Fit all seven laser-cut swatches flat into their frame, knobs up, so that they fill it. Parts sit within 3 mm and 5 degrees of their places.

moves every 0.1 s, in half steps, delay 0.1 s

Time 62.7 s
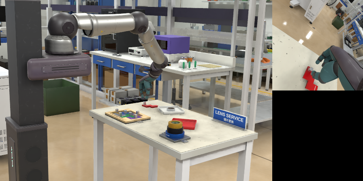C512 R515622767500600500444500583013t515527624i515566626m507543574r490541566l478540559e502519681

hold
R498508496
R498520496t500501500i500498500
R498532496t501505499i501493499m500500499r500500499l501500499
R500536497t500505500i501494500m499500500r500499500l501500500
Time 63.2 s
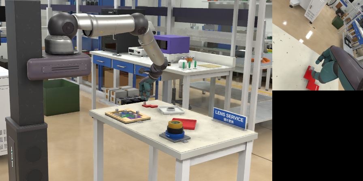C512 R515625766500600500444500583010t515529624i515564626m507543574r490541566l478540559e501522681

R500530497i501494500
R499520499t499503500i500496500
Rt500504500i500494500
Rt500504500i500495500
Rt500501500i500498500
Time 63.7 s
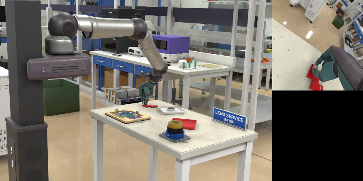C512 R515630767500600500444500583002t515533624i516558626m506543574r490540566l479539559e501526682

Rt501505498i501495497m500500499r500501499
Rt501508497i501492496m501500497r500500497l500500497
Ri501493497
Rt500509498i501492498m500500497r500500497
Rm500500497r500500497l500500498
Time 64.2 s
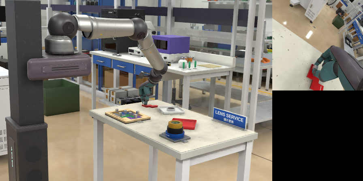C512 R515630767500600500444500583001t515534624i516557625m507544571r490540563l479540556e501526682

Rt501508498m500500497r500500497l501501498
R500496497m500500497r500500497l501501498
R500478497500502500500m500500497r500500497l500501498
R498458496500508500500
R498444490500528500500m500500497r499501498l500500498e509424481
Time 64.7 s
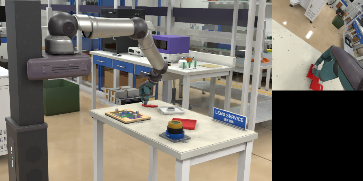C512 R515627767500600500445500584001t515534624i516557626m506544567r491540559l479541553e501523682

R495444482501550499500e509402475
R491452474501568499500
R488462468500576500500m500501498r500501499l500501499
R487472464500576500500
R489478461500576500500
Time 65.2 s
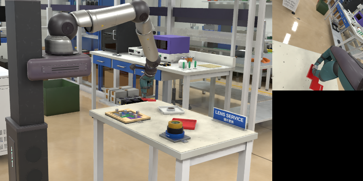C512 R513618762500600500487500599002t515534624i516557626m507545564r490541557l478541552e502503677

R488482460501578499500r500501499
R486486458500578497500
R485488457499578499500
R485490457499578499500
R486492455499578499500e447460544
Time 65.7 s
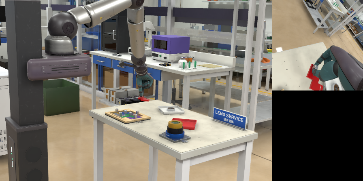C512 R510615754500600500542500591002t515534624i516557626m507545563r490542557l478542551e494489680

R486494455499576499500e447468544
R486496455499576499500e447476544
R485498457499576499500e450484544
R485498457499578499500e456492541
R485498457499578499500e464498535
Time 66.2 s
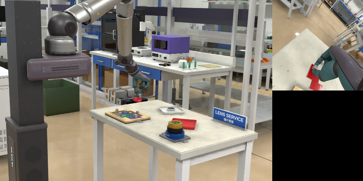C512 R507615746500600499581500559002t515534624i516557626m507545563r490542557l478542551e486485687

R485500457497578500500e472504528
R483500458497576500500e482510524
R482500460499576501500
R482502460499576501500
R483502458499578501500
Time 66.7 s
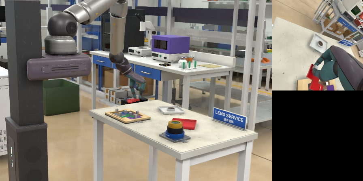C512 R504615737500600499600500500002t515534624i516557626m507545563r490542557l478542551e481485693

R483504458497578500500
R485504457497578500500
R485506457499578501500
R485506457500576500500
R486510458500576500500
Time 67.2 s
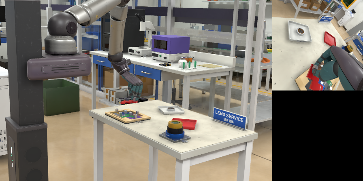C512 R501616729498600498587501451002t515534624i516557626m507545563r490542557l478542551e481489694

R485522460499570501500
R487534464499562501500
R491540474499540501500
R496536486500520500500
R498524493
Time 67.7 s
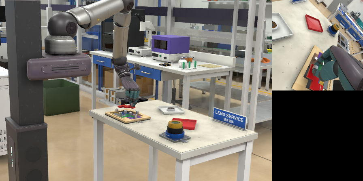C512 R499623722497600499558500418002t515534624i516557626m507545563r490542557l478542551e485498695

hold
R500502497
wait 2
R500500497
R500504497
R500508497501502501500
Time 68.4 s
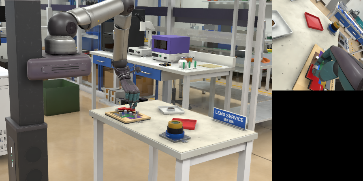C512 R499625722497600499557501418002t515534624i516557626m507545563r490542557l478542551e485499695

R500512497
R500512497
R500512497501500499500
R500510497
R500510497
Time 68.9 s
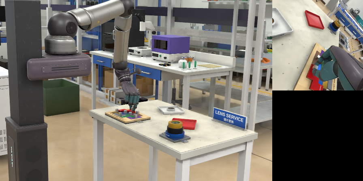C512 R499627722497600499557501418002t515534624i516557626m507545563r490542557l478542551e486501696

hold
R499504499
hold
hold
hold
R500500497t501506498i501493498
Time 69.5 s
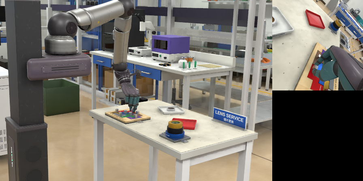C512 R499628722498600500557501418002t515534624i516557626m507545563r490542557l478542551e486502696

Rt500502499i500497499
Rt500499500i500501500
R500500497t500497500i500503500
Rt500496500i499505500
Rt500493500i499510500m500499504r500500503l500499503
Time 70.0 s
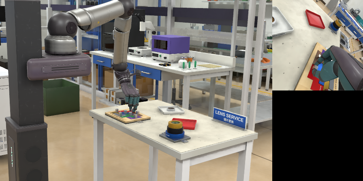C512 R499629722498600500557501418005t515532624i516558626m507545563r490542557l478542551e486503696

Rt500496500i499508500m500500505r500499504
Rt501499500i500504500m500497506r500497505
R500496497t501496500i500505500m500499506r500499505l501498503
R500486497t501495500i500505500m500500505r500500505l501498503
R500472497t500495500l501499503
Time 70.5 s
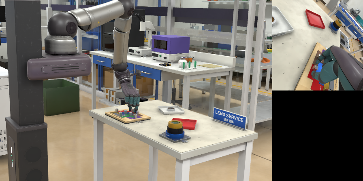C512 R499629722498600500557501418014t515526624i515568626m507543571r490540563l479540556e486502696

R499448499i500503500m500500502r500500502l500500502
R498426496m500500502r500500501l500500502
R495406493e490426475
R492398488e487418470
R488404484l500500501
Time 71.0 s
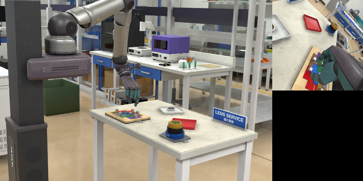C512 R498616721498600500557501418021t515522624i515572626m507543574r490540566l479539559e485490692

R488420484
R491442484
R494462489
hold
hold
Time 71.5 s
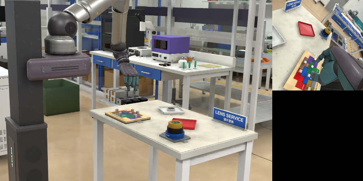C512 R497602719498600500557501418021t515522624i515572626m507544574r490540566l479539560e483480687

hold
R500498497
hold
hold
hold
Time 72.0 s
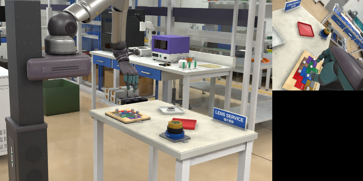C512 R496601719498600500557501418021t515522624i515572626m507544574r490540566l479539560e483480687

hold
hold
hold
hold
hold
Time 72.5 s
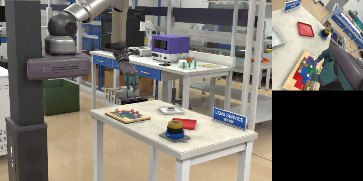C512 R496601719498600500557501418021t515522624i515572626m507544574r490540566l479539560e483480687

done
